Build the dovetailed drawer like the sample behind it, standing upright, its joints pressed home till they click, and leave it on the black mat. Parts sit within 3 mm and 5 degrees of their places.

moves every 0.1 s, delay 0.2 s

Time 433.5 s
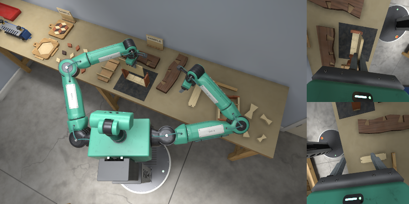C567 R530776390477596512545500589080e598760319 L448780434500600499455499410006e363719395

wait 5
L499499498501498500500
L500499498501496500500
L499500498500498500500
L499501499500502500500
hold
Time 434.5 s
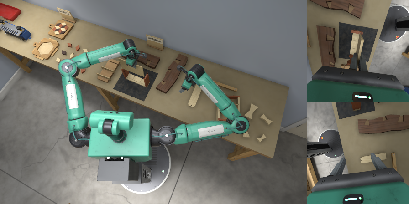C567 R530776390477596512545500589080e598760319 L448780434500600500457500410006e363718394

hold
hold
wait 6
L499502498
L499506498
L498509499
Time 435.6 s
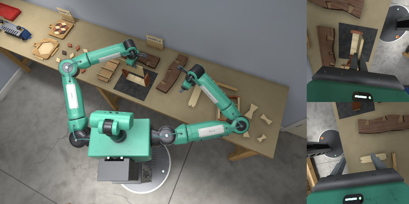C567 R530776390477596512545500589080e598760319 L448780434500600500456500410006e363719395

L498510499
L499509499
L499506499
L499503498
L499501498
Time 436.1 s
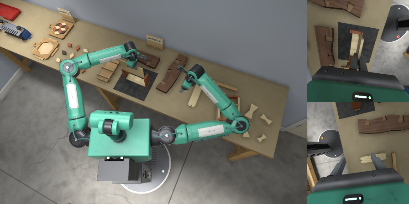C567 R530776390477596512545500589080e598760319 L448785434500600500456500410006e363721396

hold
hold
hold
L499504499e503501501
L499510499e503503502
L499520499e502509505
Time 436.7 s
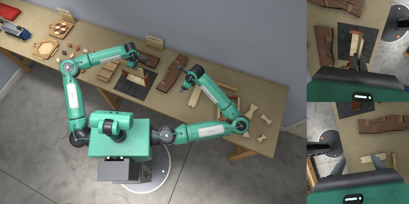C567 R530776390477596512545500589080e598760319 L448786434500600500456500410006e363721396

L499528499e502514507
L499533498e502516507
L499535498e503517507
L499535499e503517507
L499533499
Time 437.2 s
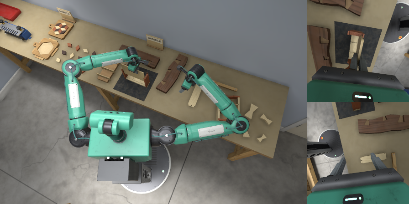C567 R530776390477596512545500589080e598760319 L448800433500600500456500410006e363726398

L499528498
L500523498
L500515498
L499509499
L499504499
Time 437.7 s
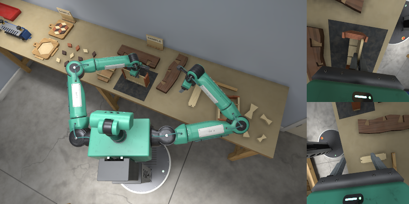C567 R530776390477596512545500589080e598760320 L448815433500600500456500410006e364733401

L499503499
hold
hold
hold
L499501499500500500530
hold
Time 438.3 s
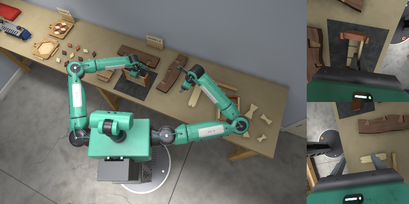C567 R530776390477596512545500589080e598760319 L448817433500600500456500410006e364735401

L499501499
hold
L499494498
L499486499
L499475499
